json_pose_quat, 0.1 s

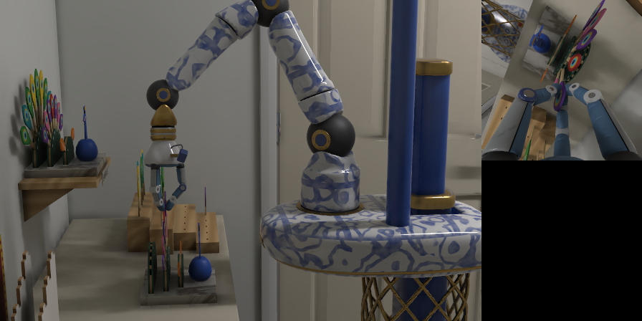R 451 24 965, 1 17 -98, 100 0 1, 0, tips 0 -8 146, 5 4 146, -5 4 146. Base. Camera 385 1615 1394, -7 -98 -20, -100 7 -1
{"arm": {"position": [0.451, 0.024, 0.965], "rotation": [0.058, -0.705, -0.704, -0.066], "gripper": 0.000, "thumb": [0.000, -0.008, 0.146], "index": [0.005, 0.004, 0.146], "middle": [-0.005, 0.004, 0.146]}, "base": [0.000, 0.000, 0.000]}

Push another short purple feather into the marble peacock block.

{"arm": {"position": [0.451, 0.025, 0.963], "rotation": [0.056, -0.705, -0.704, -0.065], "gripper": 0.046, "thumb": [0.000, 0.023, 0.122], "index": [-0.030, -0.017, 0.107], "middle": [0.031, -0.018, 0.107]}}
